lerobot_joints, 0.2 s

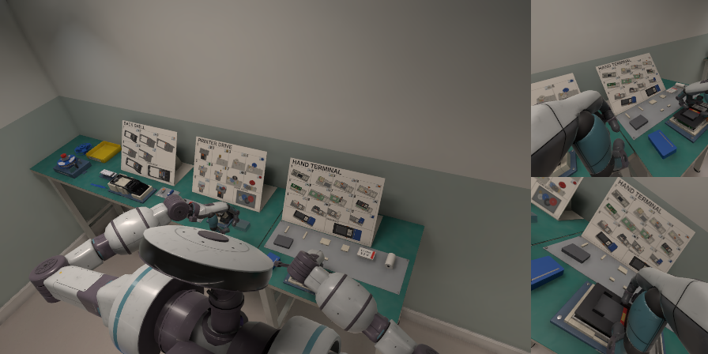R joints 61 30 -65 126 12 -97 69, 564 16 43, 1 1 -100, 100 1 1, 25, tips 25 27 133, 25 89 135, 9 56 79. L joints -3 74 19 124 85 -43 14, 555 364 175, 3 -40 -92, -96 25 -14, 6, tips 24 -39 133, 26 -77 135, 9 -54 93. Torso joints 475. Base. Camera -170 -356 1259, 63 44 -64, 47 -87 -13
{"right_j1.pos": 60.5, "right_j2.pos": 29.8, "right_j3.pos": -64.8, "right_j4.pos": 125.7, "right_j5.pos": 12.0, "right_j6.pos": -96.9, "right_j7.pos": 69.2, "right_grip.pos": 21, "right_thumb_x.pos": 24.7, "right_thumb_y.pos": 26.6, "right_thumb_z.pos": 133.4, "right_index_x.pos": 24.9, "right_index_y.pos": 88.7, "right_index_z.pos": 134.7, "right_middle_x.pos": 8.9, "right_middle_y.pos": 56.1, "right_middle_z.pos": 78.9, "left_j1.pos": -2.7, "left_j2.pos": 73.6, "left_j3.pos": 19.0, "left_j4.pos": 124.1, "left_j5.pos": 85.2, "left_j6.pos": -43.2, "left_j7.pos": 13.9, "left_grip.pos": 5, "left_thumb_x.pos": 24.0, "left_thumb_y.pos": -39.5, "left_thumb_z.pos": 133.4, "left_index_x.pos": 26.3, "left_index_y.pos": -76.8, "left_index_z.pos": 135.1, "left_middle_x.pos": 8.8, "left_middle_y.pos": -53.9, "left_middle_z.pos": 92.6, "t1.pos": 474.8, "forward.pos": 0.0, "left.pos": 0.0, "turn_left.pos": 0.0}

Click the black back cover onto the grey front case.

{"right_j1.pos": 60.2, "right_j2.pos": 30.0, "right_j3.pos": -64.9, "right_j4.pos": 125.4, "right_j5.pos": 11.7, "right_j6.pos": -96.4, "right_j7.pos": 69.1, "right_grip.pos": 8, "right_thumb_x.pos": 25.0, "right_thumb_y.pos": 32.8, "right_thumb_z.pos": 131.5, "right_index_x.pos": 25.9, "right_index_y.pos": 81.1, "right_index_z.pos": 132.7, "right_middle_x.pos": 8.9, "right_middle_y.pos": 56.2, "right_middle_z.pos": 78.9, "left_j1.pos": -2.7, "left_j2.pos": 73.6, "left_j3.pos": 19.0, "left_j4.pos": 124.1, "left_j5.pos": 85.2, "left_j6.pos": -43.2, "left_j7.pos": 13.9, "left_grip.pos": 4, "left_thumb_x.pos": 24.0, "left_thumb_y.pos": -39.6, "left_thumb_z.pos": 133.4, "left_index_x.pos": 26.3, "left_index_y.pos": -76.8, "left_index_z.pos": 135.0, "left_middle_x.pos": 8.8, "left_middle_y.pos": -54.0, "left_middle_z.pos": 92.3, "t1.pos": 474.8, "forward.pos": -0.1, "left.pos": 0.0, "turn_left.pos": 0.0}
